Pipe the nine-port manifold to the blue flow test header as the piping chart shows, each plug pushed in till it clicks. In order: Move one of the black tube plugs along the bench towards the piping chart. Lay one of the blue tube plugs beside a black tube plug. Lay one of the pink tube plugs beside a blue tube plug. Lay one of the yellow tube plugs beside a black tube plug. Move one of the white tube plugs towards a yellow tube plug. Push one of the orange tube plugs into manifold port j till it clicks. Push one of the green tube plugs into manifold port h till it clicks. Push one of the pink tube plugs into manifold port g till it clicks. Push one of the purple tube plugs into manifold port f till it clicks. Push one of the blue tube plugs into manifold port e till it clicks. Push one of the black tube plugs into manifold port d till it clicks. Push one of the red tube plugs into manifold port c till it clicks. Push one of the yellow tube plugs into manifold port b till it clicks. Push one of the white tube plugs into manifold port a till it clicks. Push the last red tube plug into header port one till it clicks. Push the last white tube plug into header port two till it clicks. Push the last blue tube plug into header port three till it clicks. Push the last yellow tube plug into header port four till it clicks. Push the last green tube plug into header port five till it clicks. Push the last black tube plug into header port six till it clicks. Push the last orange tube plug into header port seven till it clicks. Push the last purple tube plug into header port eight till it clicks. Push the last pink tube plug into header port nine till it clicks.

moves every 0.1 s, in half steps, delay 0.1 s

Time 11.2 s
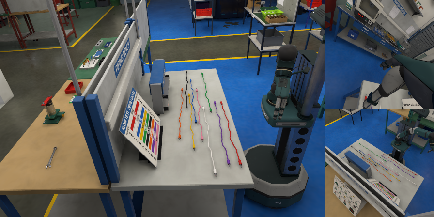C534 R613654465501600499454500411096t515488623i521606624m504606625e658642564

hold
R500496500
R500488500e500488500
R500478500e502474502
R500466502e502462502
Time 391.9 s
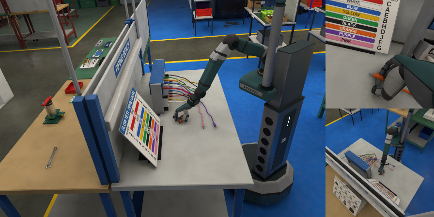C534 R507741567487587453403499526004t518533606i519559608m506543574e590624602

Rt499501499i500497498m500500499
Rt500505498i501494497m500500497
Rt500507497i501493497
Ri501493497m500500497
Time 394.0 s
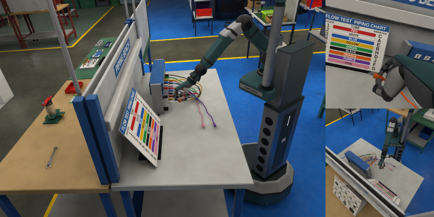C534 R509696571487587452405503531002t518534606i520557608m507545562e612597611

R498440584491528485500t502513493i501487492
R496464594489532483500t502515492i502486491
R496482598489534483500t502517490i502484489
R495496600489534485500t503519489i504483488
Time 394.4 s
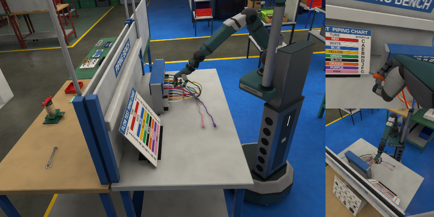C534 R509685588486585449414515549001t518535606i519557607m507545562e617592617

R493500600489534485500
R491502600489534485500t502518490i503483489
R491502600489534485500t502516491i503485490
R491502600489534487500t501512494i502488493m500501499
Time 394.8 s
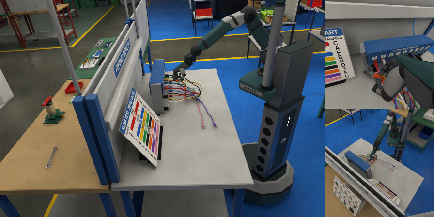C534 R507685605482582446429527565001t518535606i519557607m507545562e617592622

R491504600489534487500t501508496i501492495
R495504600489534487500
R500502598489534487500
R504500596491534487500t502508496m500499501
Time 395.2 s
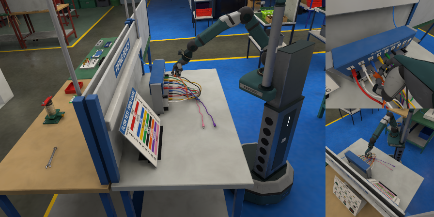C534 R505685627475580445453540579002t518534606i518557608m507546562e614594629

R508502597489534487500t501510495i502490494
R506502597489536489500t501512494i502488493
R504502596491536489500t501514492i503486491
R504510596491534489500t502516491i503485490
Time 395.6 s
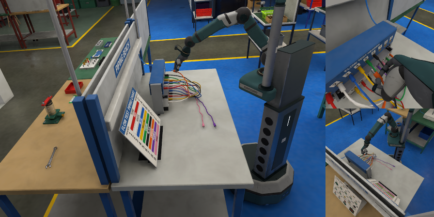C534 R506686646467578446478549584002t519534606i520557608m507545562e612596635

R504518592491534489500t502518490i502483489
R497536576493528491500t502519489i504483488
R489552551494518494500i504483488
R482554527
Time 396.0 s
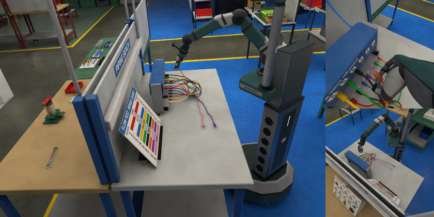C534 R506691663461577449500555583001t519535606i519557607m507545563e606602642

R481542513500502500500
R490524505
hold
Rt501518490i504483489
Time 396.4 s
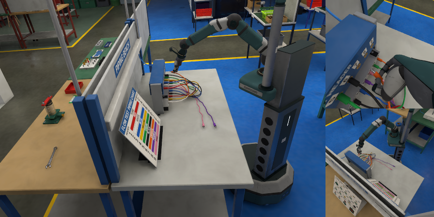C534 R502699665461577449502556583001t519535606i519557607m507545563e602606643

Rt500514492i503487491m500500499
Rt500510495i502490494m500501499
R496500500502496498500t500508496i502492495
R494500500502490496500
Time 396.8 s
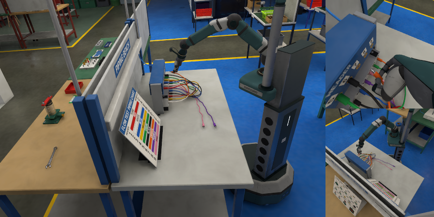C534 R503699665461577449502556583002t519534606i518557608m507545562e602606643

R490500501503484492500i502491495m500500501
R488500501505478490500t500511494i502489493
R486500501505476490500t500513493i502487492
R486500501505476490500t500515491i501486490
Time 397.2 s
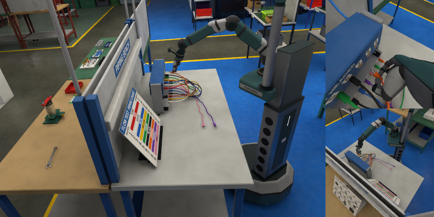C534 R501699665472580447494554584002t519534606i522557608m507546562e599611644

R484500501503478490500t501517490i500484489
R480498501503482492500t502519489i503483488
R480500501502488496500
R480500501
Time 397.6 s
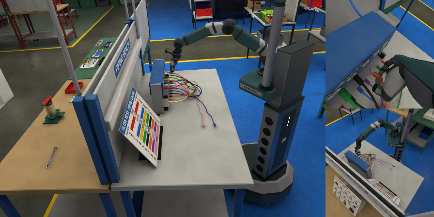C534 R498699665485582445486553583002t519534606i519557607m507546562e594617645

R486500501
hold
hold
R500498500t502518489
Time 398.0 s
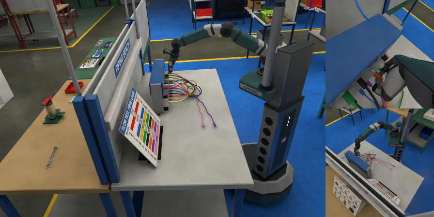C534 R495699665485582445485553583002t519534606i519557607m507546562e593618645

Rt501514492i503487491m500500499
Rt500510495i502490494m500500498
R498500502t500508496i502492496m500500499
R494500502
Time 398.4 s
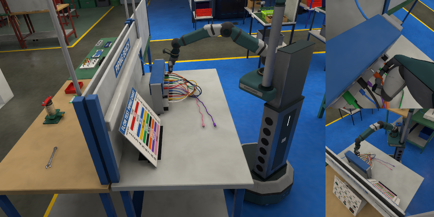C534 R495699665485582445485553583002t519534606i519557608m507546561e593619645

R492500501i502491495m500500501
R492498501500500498500t500511494i501489493
R494494504498502496500t500514493i501487492
R492494503t501516491i503486490
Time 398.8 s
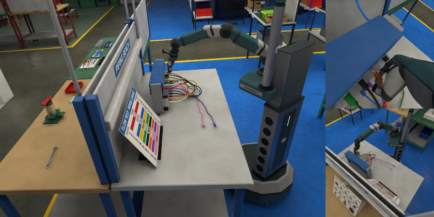C534 R494699665486582445486554583002t519534606i519557608m507546562e592621646

R488496503t501517490i503484489
R500500500t502519489i502482487
R502498498
hold
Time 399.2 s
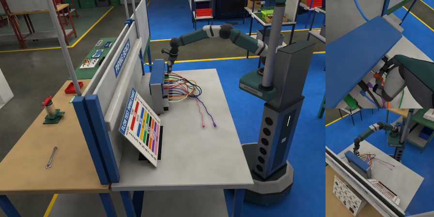C534 R494699666486582445487554583002t518535606i519557608m507546562e592621646

hold
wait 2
R502498502t503516490i503484489
R506498500t502512493i502488492m500500499
R508498501t501508496i501492495
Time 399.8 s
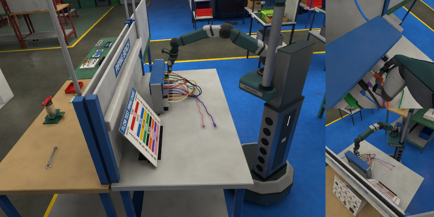C534 R495698666486582445487554583002t518535606i520557608m507546562e592620646

R508498501t501508496
Rm500500501
hold
hold
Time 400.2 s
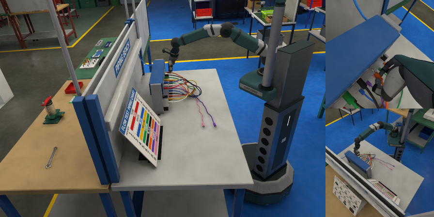C534 R496698666486582445487554583002t519534606i518557608m507546562e593619646

R498506498
R498510496
hold
hold
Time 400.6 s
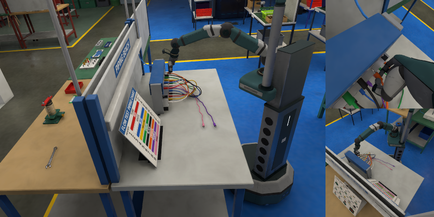C534 R495700665486582445487554583003t519534606i518557608m507546562e592620646

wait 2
R498498500
R494498500
R490500501
R490500501502498502500t500510495i502491495
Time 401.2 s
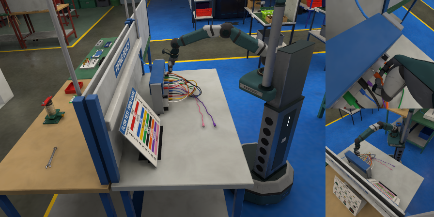C534 R495699665486582445487554583003t519534606i518557608m507546562e592621646

R494498502t500512494i502489494
R496494504502498502500t500511494i502490494
R498494506502498502500t500510495i502491495
R498496506502498502500t501512493i503489493
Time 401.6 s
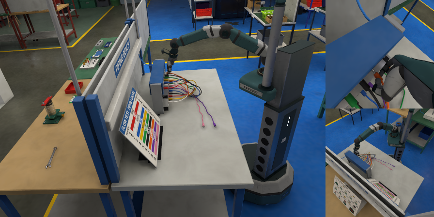C534 R493699665486582445485553583002t519534606i518557608m507546562e592621646

R496496504502498502500t501514493i503487492
R492496501t501515491i501484489
R490494499t501517490i499482486
R492498501t503519489
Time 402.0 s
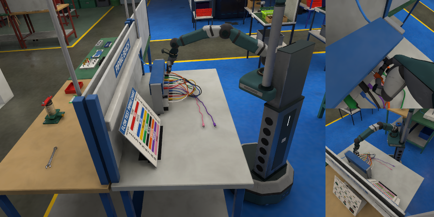C534 R493699666486582445484553583002t518534606i518557608m507546562e591622646

R492498501
hold
R496498500
hold
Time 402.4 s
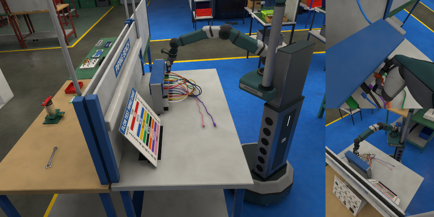C534 R492699666486582445484553583002t518535606i518557608m507546562e591622646

hold
R496498500
R492496499
R490496499500498500500
R488496499
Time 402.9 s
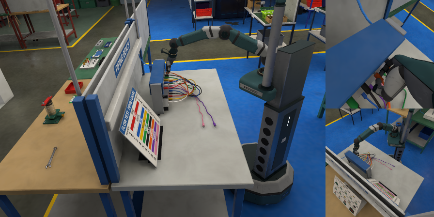C534 R491699666486582445484553583002t518535606i518557608m507546562e590623646

R484496499
R482496499
R482496499
R480496499
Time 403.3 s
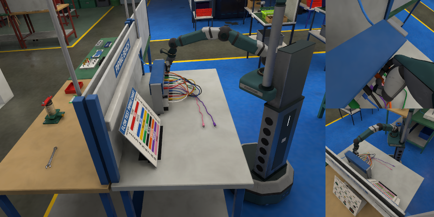C534 R490698666486582445484553583002t517535606i518557608m507546562e589626646

R482496501
hold
hold
hold
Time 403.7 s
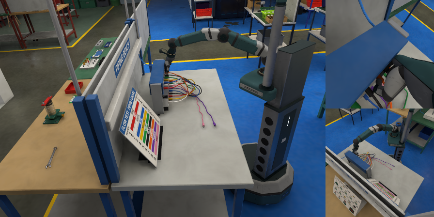C534 R489699666486582445484553583002t516535606i518557608m507546562e588627646

R488496499t502512494i502489493
R492494501t500502499i500498499
R497478512t500498500i500501500
R505460520500500500500t501496500i500503500
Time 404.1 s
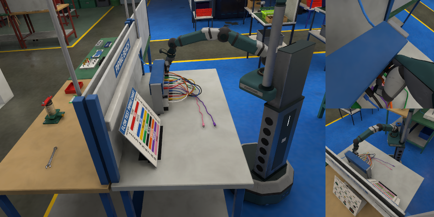C534 R489698666485582445484553583003t516534607i518558608m507546562e589626646

R521434521t500493500i499508499m500499502
R536424504502498500500t500493500i498512499m500498506
R533444456502488504500i499508499m500498507
R522474411504478506500i500503500m500499507
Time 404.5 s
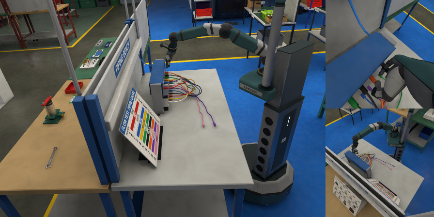C534 R493685668484583446483552584014t516526606i517568607m507544566e595615645

R515494391505472508500t501499500m500500506
R517500389505472508500
R521498387505470508500m500500503
R525498387505470508500
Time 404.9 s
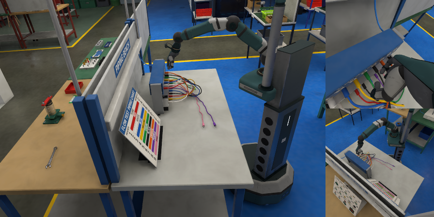C534 R498684646490584446464547580016t517525606i517569608m507544573e602605635

R527500388505470510500
R533500390505472510500
R537498390505470510500
R541498392505470510500
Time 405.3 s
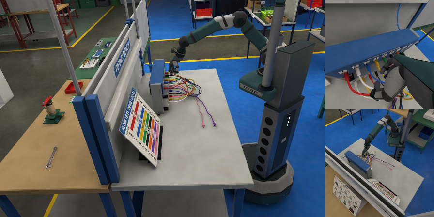C534 R504684623495585448444541572016t517525606i517569608m507543574e610597626

R545500393503470510500
R551500395503470510500
R555498397503470512500
R559498398503468512500
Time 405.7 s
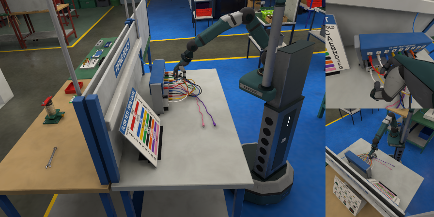C534 R514684602499587450426533559016t517525606i517569608m507543574e619591620

R563500400503468512500
R567500402503468512500
R572500407503468512500
R576498409503468512500
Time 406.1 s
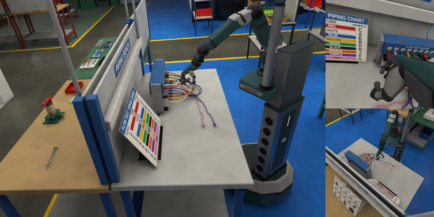C534 R527684582502588453412523541016t517525606i517569608m507543574e629587616

R580498411503468514500
R584500415501468514500
R587500420501468514500
R589500424501466514500
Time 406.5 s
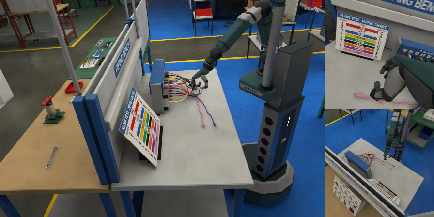C534 R544684566503590456403513519016t517525606i517569608m507543574e639583614

R589500432501468514500
R584500439501470512500
R573500451499476510500
R558500464499480508500
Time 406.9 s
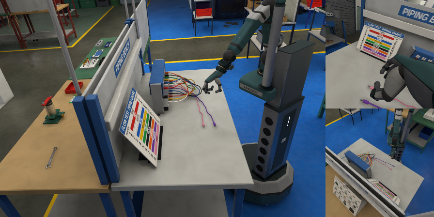C534 R561684553504591458400503497016t517525606i517569608m507543574e647581615

R534500478
hold
hold
hold
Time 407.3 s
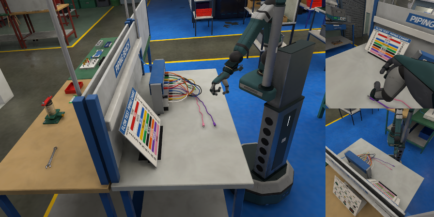C534 R567684550504591458400500491016t517525606i517569608m507543574e649581616

hold
hold
R502500498
hold
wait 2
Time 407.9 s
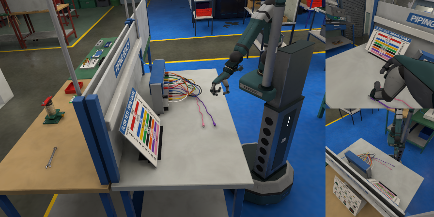C534 R567684549504591458400500491016t517525606i517569608m507543574e649581616

B504500500
B515500500
B527500500
B529500499
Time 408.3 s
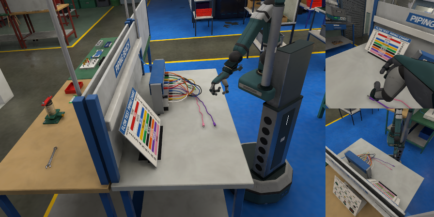C534 R564684554504591458400500491016t517525606i517569608m507543574e646581620

B518500498
hold
hold
hold
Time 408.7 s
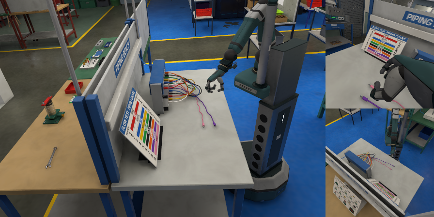C534 R562684558504591458400500491016t517525606i517569608m507543574e643581624

hold
hold
hold
R500520500
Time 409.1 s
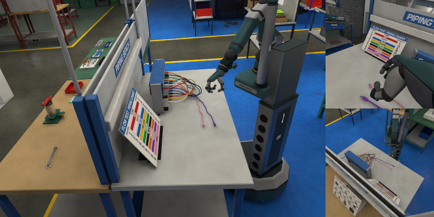C534 R562684558504591458400500491016t517525606i517569608m507543574e643581624

R500544502
R500572500
R500588498
R502600498
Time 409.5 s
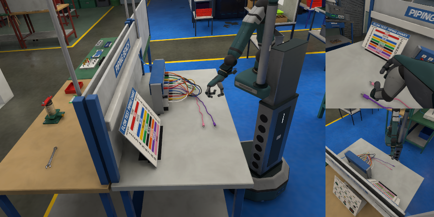C534 R562697558504591458400500491016t517525606i517569608m507543574e634584618

R500602500
R500604500
R500600500
R502590500
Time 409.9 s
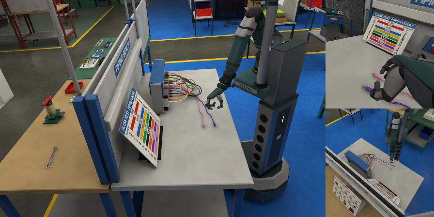C534 R562719557504591458400501491016t517525606i517569608m507543574e618593607

R502576502500500502500
R500556502
R500540502
R500522500500500500500
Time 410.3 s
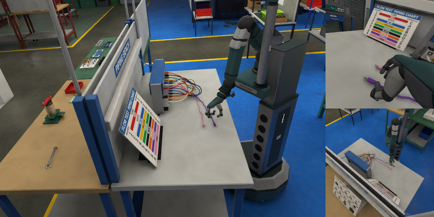C534 R562732557504591458400500490016t517525606i517569608m507543574e609602601

hold
hold
hold
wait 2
R500500502
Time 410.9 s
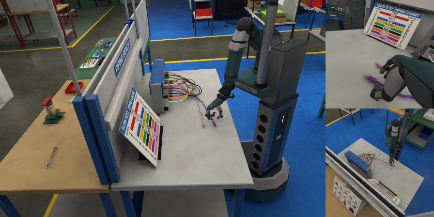C534 R562733558504591458400500490016t517525606i517569608m507543574e609602600

hold
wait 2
R499510488500498500500t500502500i500498500
R497522478500496500500t501507498i501493497m500500498
R497530478t500503499i500498499m499500500
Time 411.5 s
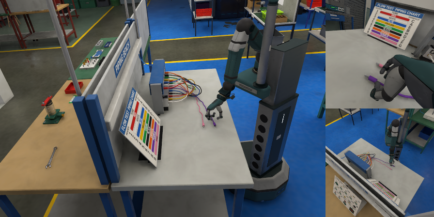C534 R561735555505591458401500489013t517527606i518566607m507543574e607604598

R497530488500498500500t500508497i501493497m500500498
R498526494t500499501i500499501m500500501
R500520498t500504499i501494499m500500498
R502512500t500497502i499503502m500500501
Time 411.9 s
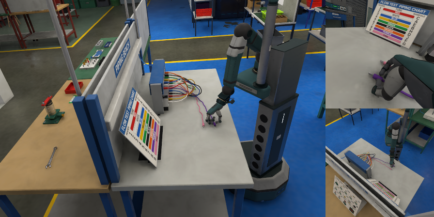C534 R561741553505591458401500488006t518531605i518562606m506543573e604609595

R500508500
hold
Rt500497501
Ri500502501
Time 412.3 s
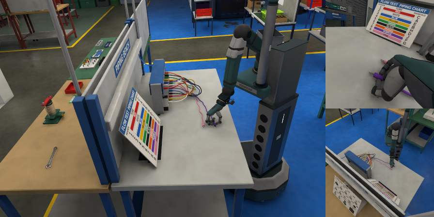C534 R561741553505591458401500488008t518531605i518564607m506543574e604610595

Rt500497502
Rt500502502i500497502
Rt500503501i500496501
R502504500t500504500i500495500
R502504500i501495500
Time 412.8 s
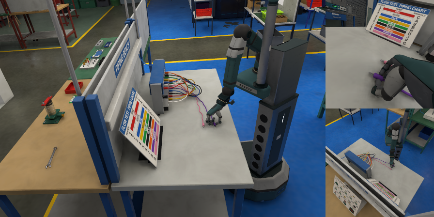C534 R561741553505591458401500488005t518532606i518561608m506543574e604610595

Rt499503500i500495500
Rt499498500i500499500
Rt500501498i500498498m500500499
Rt500504497i501496497m500500497
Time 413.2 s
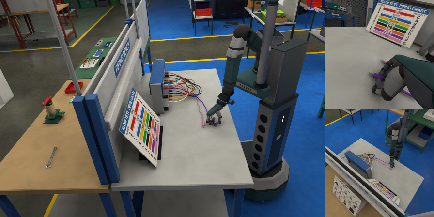C534 R561741553505591458401500488004t518533606i518559607m506543574e604610595

Rt501506498i501495498
Rt500506498i501494498m500500497
Rm500500497
Rt500506498i501494498m500500497
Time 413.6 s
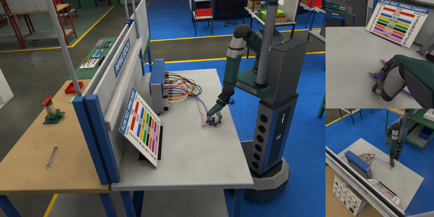C534 R561741553505591458401500488002t518534605i519558607m506543570e604610595

Rm500500497
Rm500500497
hold
R502498500t501508496i501492496m500500497
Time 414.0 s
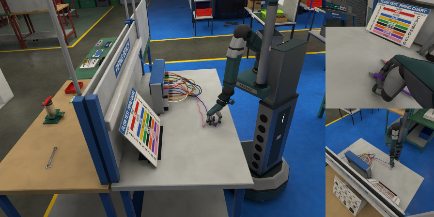C534 R561741554505591458401500488001t518534605i519558607m506543566e604610595

R502478500t502514493i503486493m500501498
R500452500t502516491i503485491
R500424500t501512494i502489494m500501498
R500404500t501508496i502493496m500501498
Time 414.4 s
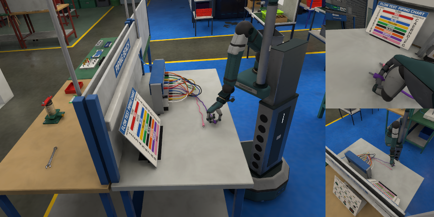C534 R561732554505591458401500488001t518535605i518557607m506544564e609603599

R500392500t501509496i502492496
R500388500t501511494i502490494
R498388502500502498500t502513493i502488493
R491388507500504498500t502515492i502486492
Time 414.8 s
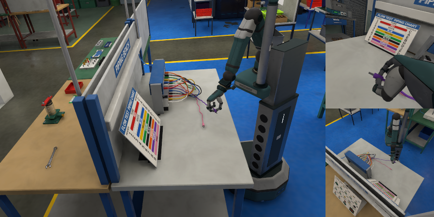C534 R561709554505591458401500489001t518535606i518557607m506545562e625589610

R477394517500510494500t502517490i503485490
R462402530499518492500t503518489i504483489
R447424545497526488500
R436444558497530486500t503520489i504482488
